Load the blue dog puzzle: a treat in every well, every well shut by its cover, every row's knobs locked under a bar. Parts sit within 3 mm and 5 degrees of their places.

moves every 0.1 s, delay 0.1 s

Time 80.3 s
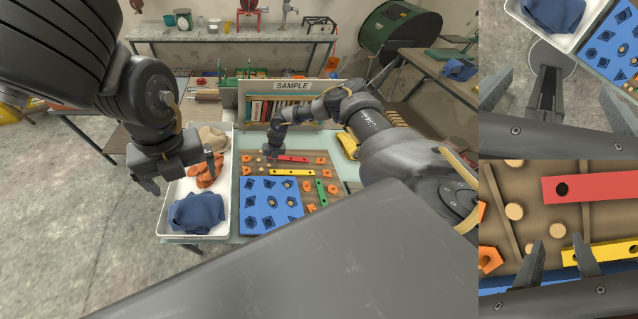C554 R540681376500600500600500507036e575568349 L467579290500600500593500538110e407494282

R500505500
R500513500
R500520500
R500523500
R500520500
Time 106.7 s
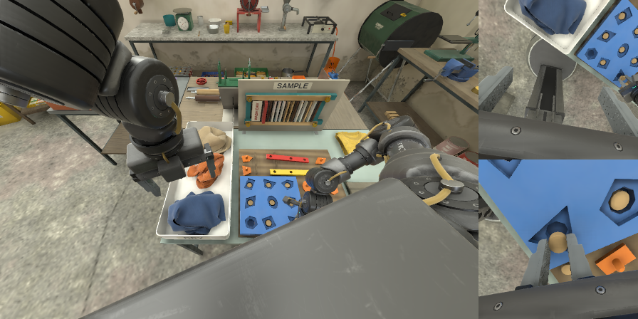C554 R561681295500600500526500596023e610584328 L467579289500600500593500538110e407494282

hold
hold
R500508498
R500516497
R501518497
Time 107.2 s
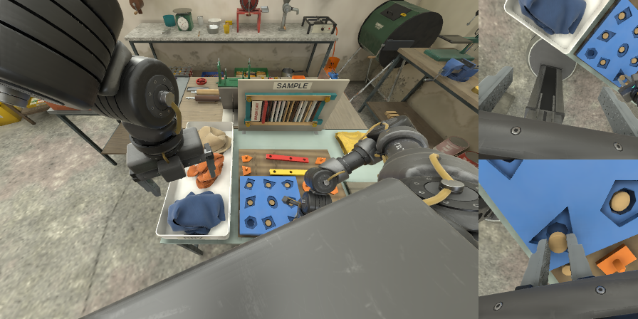C554 R560682295500600500527500596023e609584328 L467579289500600500593500538110e407494282

R500514499
R500509500
R499506500500500500505
hold
hold
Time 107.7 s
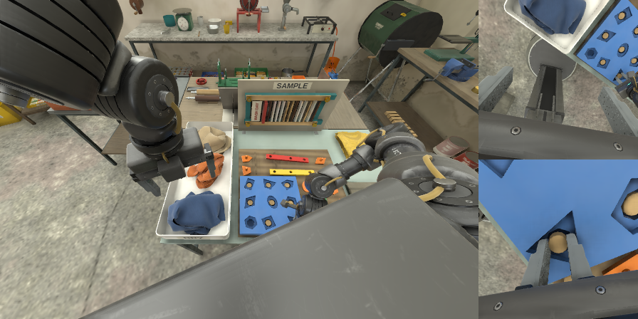C554 R560688295500600500526500596023e609588326 L467579290500600500593500538110e407494282

hold
R501498500
R501489500
R502480500
R509480498
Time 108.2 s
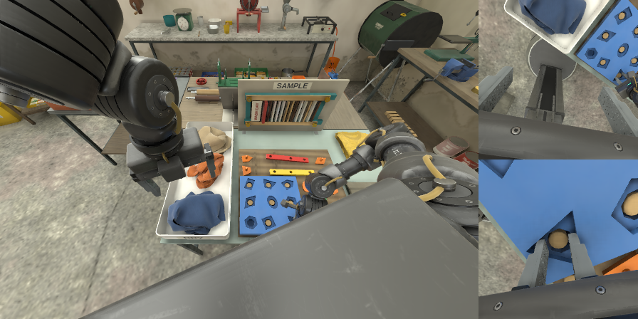C554 R560688295500600500527500596028e609588326 L467579290500600500593500538110e407494282

R520488495500500500508
R535495492
R545498490
R542500491
R530500493
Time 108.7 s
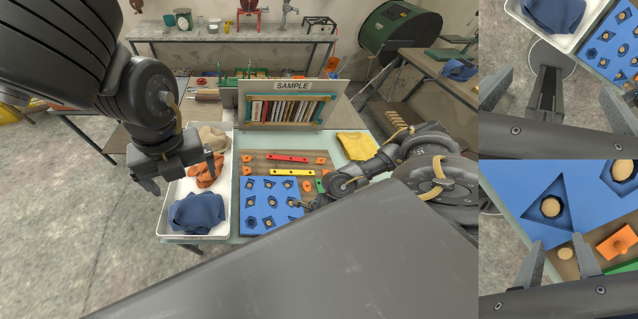C554 R569681293500600500527500596036e624579317 L467579289500600500593500538110e407494282

R514499497500501500500
R504499499
hold
R500500500
hold
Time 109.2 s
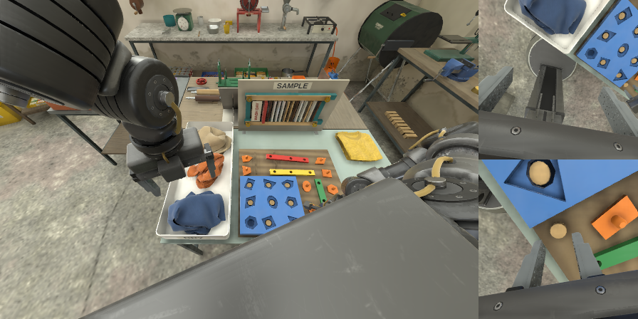C554 R580681290500600500527500596036e631574310 L467579289500600500593500538110e407494282

hold
R500509500
R500517500
R500523500e492514504
R500523500500500501500e492513504
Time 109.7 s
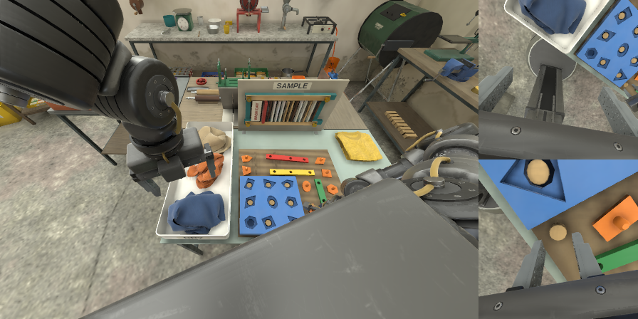C554 R580684291500600500527500596036e630576311 L467579290500600500593500538110e407494282

R500518500
R500511499500500500485
R500504499500500500500
R500502500
hold
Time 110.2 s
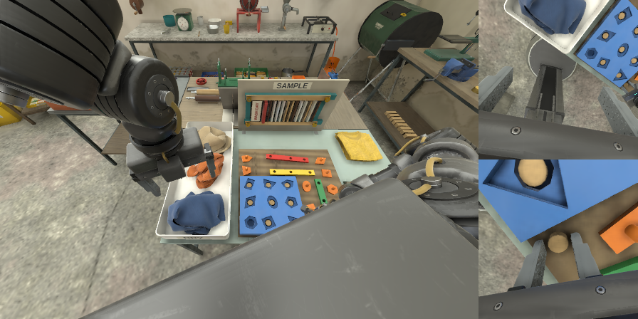C554 R580692290500600500527500596026e627580312 L467579290500600500593500538110e407494282

R500498500
R500488500
R497477500
R485472501
R469475501
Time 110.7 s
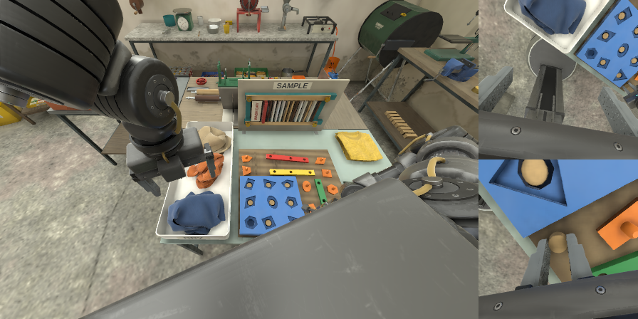C554 R580688290500600500527500596023e629577311 L467579289500600500593500538110e407494282

R450484503500501500500
R435493505e421535559
R427499507500502499500
R426500508
R427500507
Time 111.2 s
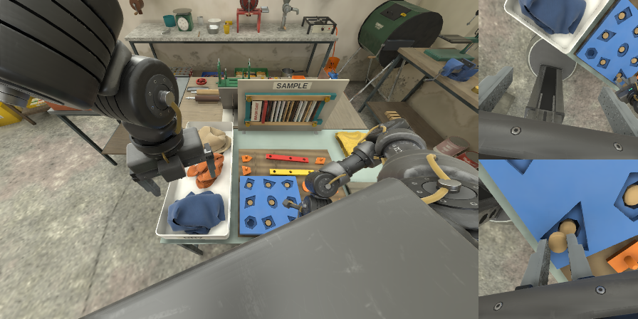C554 R555681292499600500529501596023e603588331 L467579289500600500593500538110e407494282

R426500505500501499500
R427500504500502500500e404502514
R430499503500502500500
R444499503
R462500502
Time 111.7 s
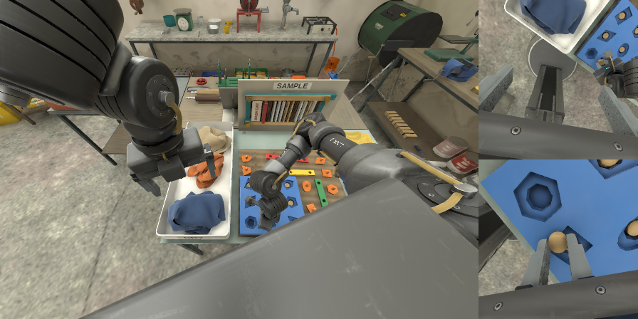C554 R520681295499600500531500595023e554592343 L467579290500600500593500538110e407494282

R481500502
R494500500
hold
hold
hold
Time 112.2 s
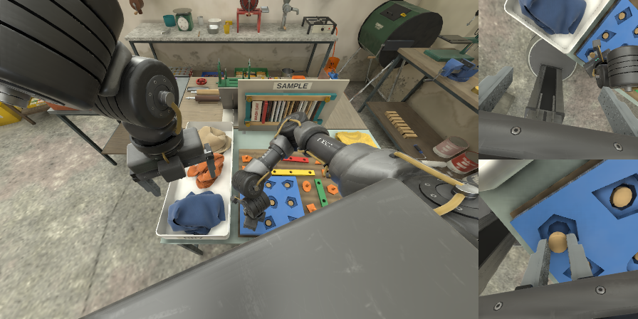C554 R510681295500600500531500595023e544592343 L467579290500600500593500538110e407494282

R500508501500501500500
R500516501
R501519501
R501514500
R500509499
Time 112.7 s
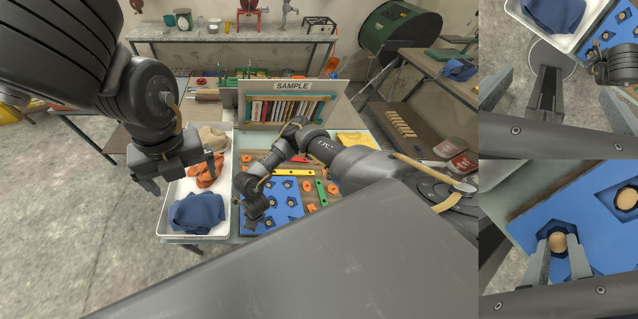C554 R510685296500600500532500595023e546595341 L467579290500600500593500538110e407494282

R499505499501500500505
hold
R500501500500500500500
hold
R501498500
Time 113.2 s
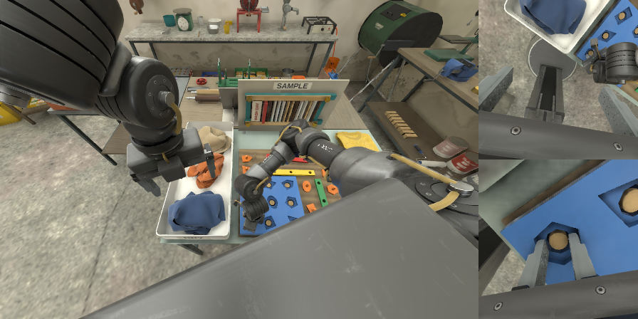C554 R510688295500600500532500595028e547597340 L467579290500600500593500538110e407494282

R502488500
R505478501
R518477504500501500500
R534483507500502500500
R550492510500503500500
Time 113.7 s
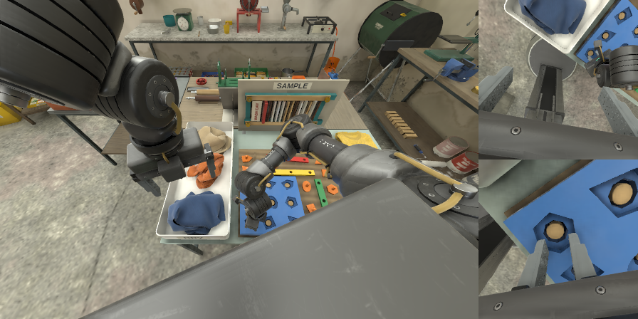C554 R513682296500600500532500595028e548593343 L467579290500600500593500538110e407494282

R560497512500503500500e573488501
R564501513500503500500
R564501513500503500500
R563500512500503500500
R563499512500503500500
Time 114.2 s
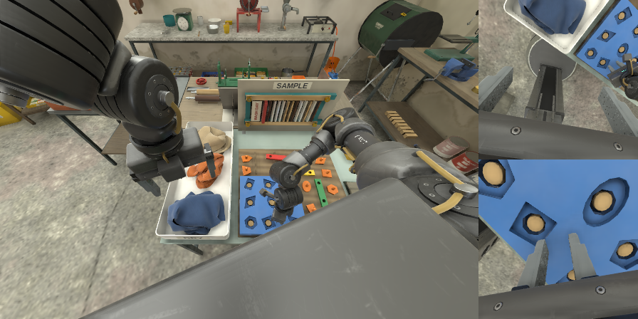C554 R537680301500600500537500593028e583586341 L467579289500600500593500538110e407494282

R563499512500503500500
R564500513500503500500e572468456
R563500513500503500500e562466456
R559500512500502500500e549469459
R548500509500502500500e534476467
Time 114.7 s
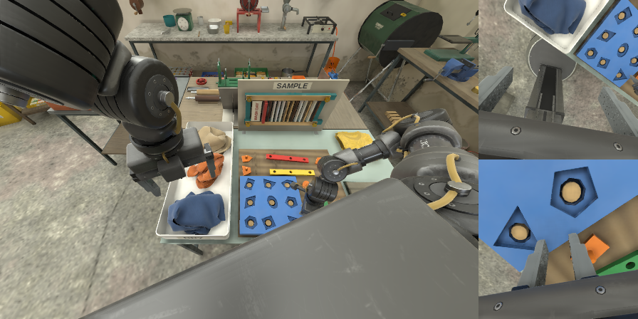C554 R571680308500600500542500591028e621573322 L467579290500600500593500538110e407494282

R533500507
R516500504
R506500501
hold
hold
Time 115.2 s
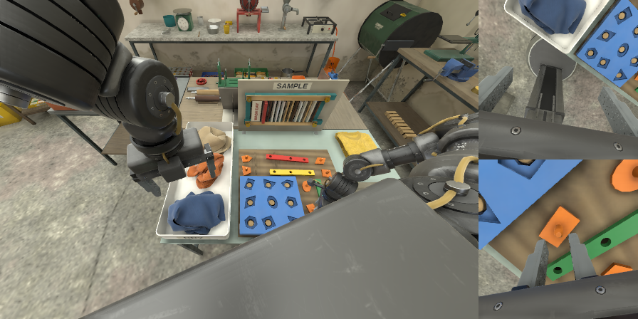C554 R586680311499600500544500590028e632566312 L467579290500600500593500538110e407494282

hold
R500509500
R500518500
R500523501
R499522501
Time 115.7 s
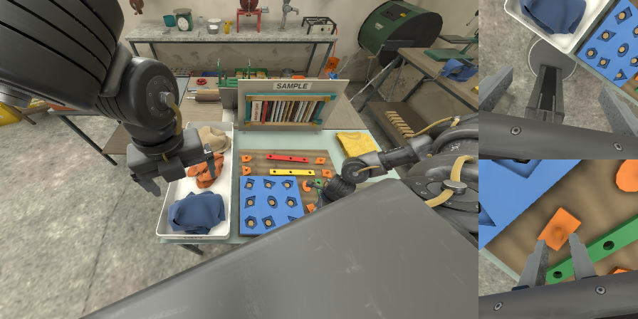C554 R586684311500600500544500590028e631568313 L467579290500600500593500538110e407494282

R499517500
R500511499501501500481
R500505500
hold
hold
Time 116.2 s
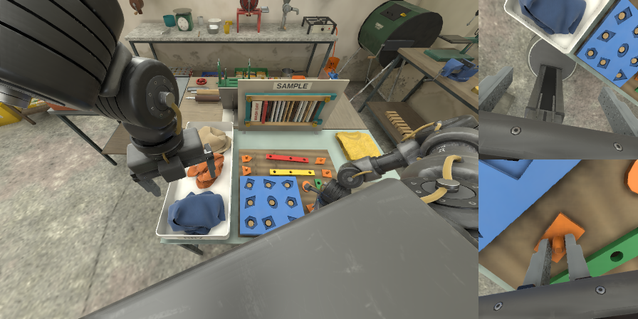C554 R586691311500600500544500590014e628572315 L467579290500600500593500538110e407494282

hold
hold
R500498500
R500488499
R497476500
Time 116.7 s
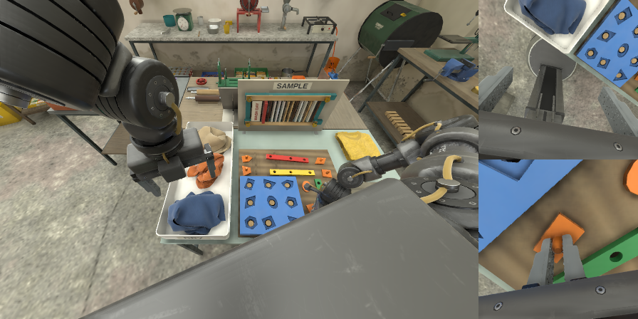C554 R586690311500600500544500590013e628572314 L467579289500600500593500538110e407494282

R486467505500503500500
R473466511499506499500
R455476520499510499500
R443490526500513499500e454514546
R435499529500515500500e441517551
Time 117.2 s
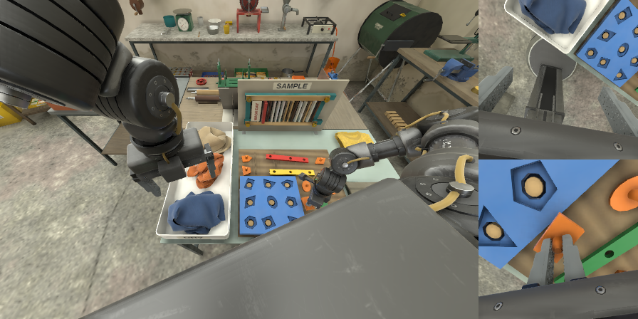C554 R577677315500600500551500586013e626569319 L467579290500600500593500538110e407494283

R433501529500516500500
R434500528500516500500
R435499527500516500500
R434499527500515500500
R434500528500515500500
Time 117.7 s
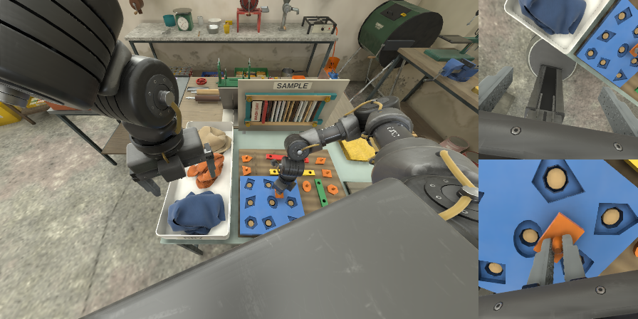C554 R542677330500600500573500568013e597575340 L467579290500600500593500538110e407494282

R435500528500515500500
R438500527501515500500
R449499521501512500500
R466499514501508500500
R483499507
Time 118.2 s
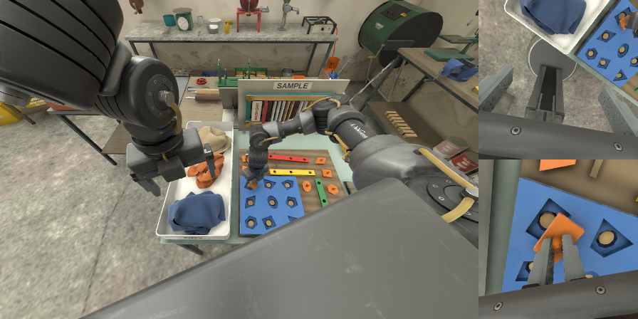C554 R514677342500600500587500550013e568579348 L467579289500600500593500538110e407494282

Re493496502
hold
hold
R500500500499500500500
hold
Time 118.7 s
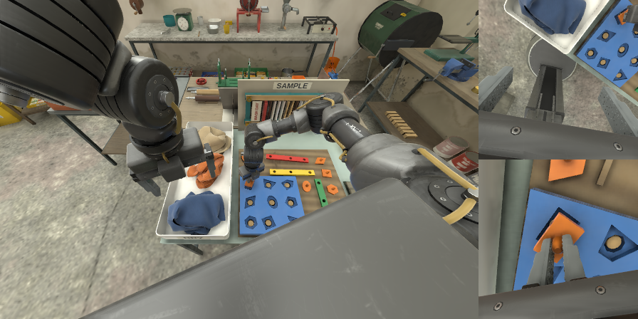C554 R510677344500600501588500548013e563578349 L467579289500600500593500538110e407494282

hold
hold
R500507500500501500500
R500515500
R500517499
R500514500501500500500
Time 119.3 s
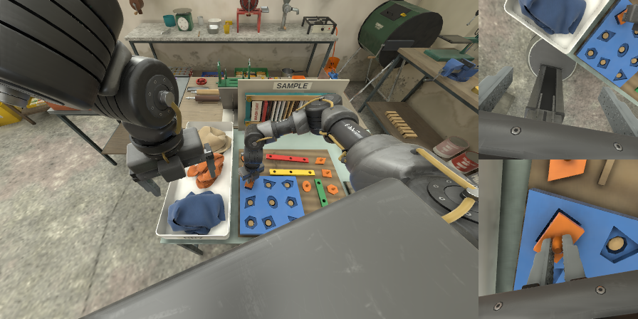C554 R510680344500600500588500547013e563580348 L467579290500600500593500538110e407494282

R500511500
R500509500
R500507500
R500505500500500500510
R500502500500500500507
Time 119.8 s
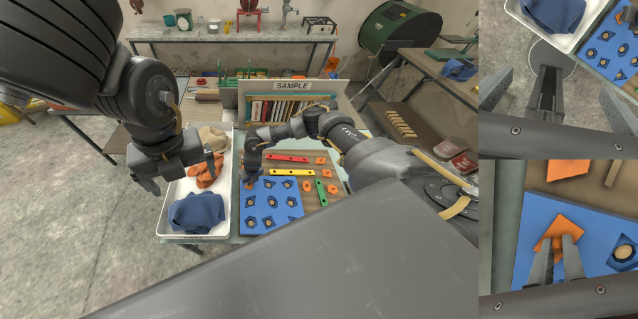C554 R511685344500600500588500547013e562583347 L467579290500600500593500538110e407494282

hold
hold
R500497500
R500488501
R499478505500501500506
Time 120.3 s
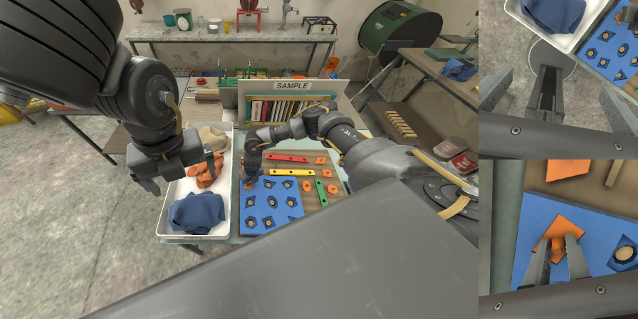C554 R511685344500600500588500547020e562583347 L467579290500600500593500538110e407494282

R497476517
R496480531500503500500
R494490546500504500500
R493498552500505500500
R494507545500504500500
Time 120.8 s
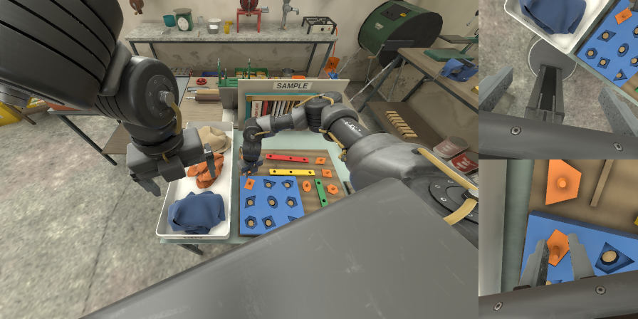C554 R509677355500600501590500544026e561577349 L467579290500600500593500538110e407494282

R496510532
R498508516
hold
hold
hold
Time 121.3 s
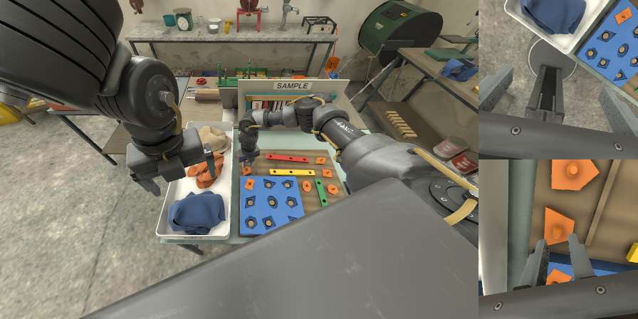C554 R507680368500600500591500541026e555578349 L467579289500600500593500538110e407494282

hold
R500509499
R500518499
R500525498
R499523500500501500500
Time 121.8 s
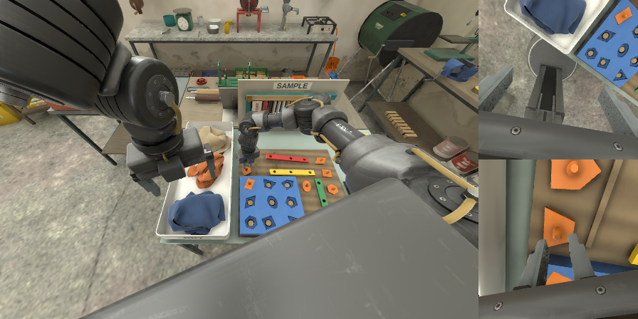C554 R507683368500600500591500541026e554580348 L467579289500600500593500538110e407494282

R500518500
R499511500500500500483
R500505500
hold
hold
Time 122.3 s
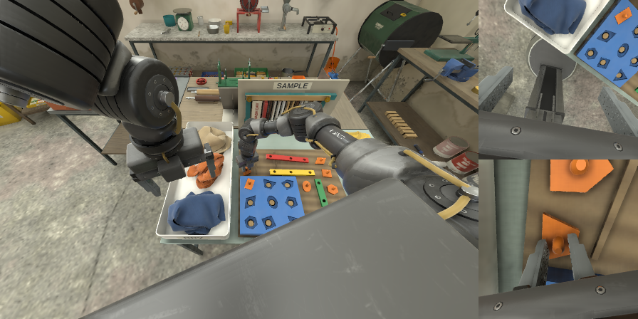C554 R507691368500600500591500541022e551585346 L467579289500600500593500538110e407494282

hold
hold
R500498500
R500488500
R501476499500502500500
R505466495500510500500
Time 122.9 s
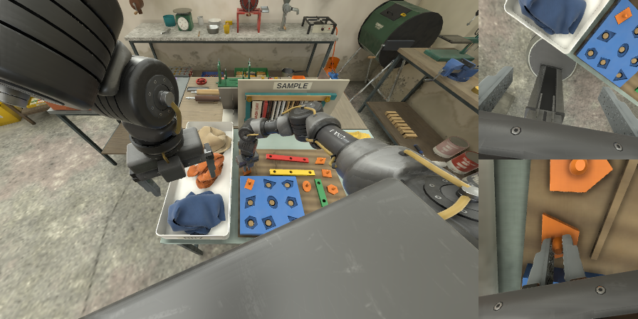C554 R507690368500600500591500541013e552584347 L467579289500600500593500538110e407494282

R510466491500521500500
R517476485500534500500e530491502
R522489481499544500500e532501497
R524498479499549500500e532507494
R524501479500551500500
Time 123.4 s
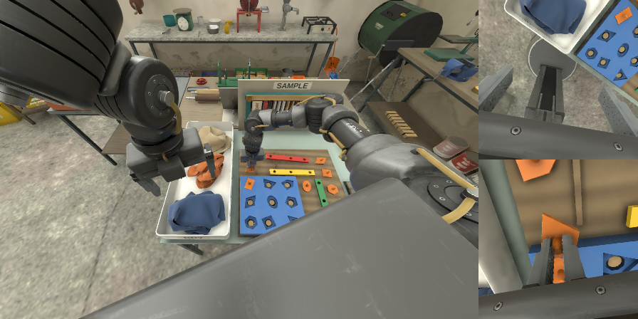C554 R513677363500600500600500501013e564579348 L467579290500600500593500538110e407494282

R524501479500550500500
R525500478500551500500
R525500478500551500500
R524500478500551500500
R524500479499550500500
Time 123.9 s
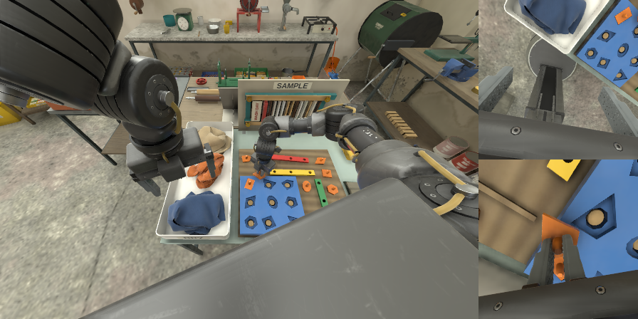C554 R525677352500600501566500425013e580584343 L467579290500600500593500538110e407494282

R523500480499548500500e525503489
R518500484500538500500e520500492
R513500489500527500500
R507500494500515500500
R502500498
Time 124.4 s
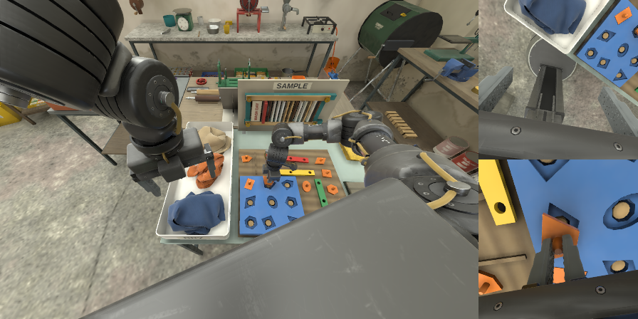C554 R534677344500600500505500400013e590585339 L467579290500600500593500538110e407494282

hold
hold
hold
R500507500
R499514500500499500500
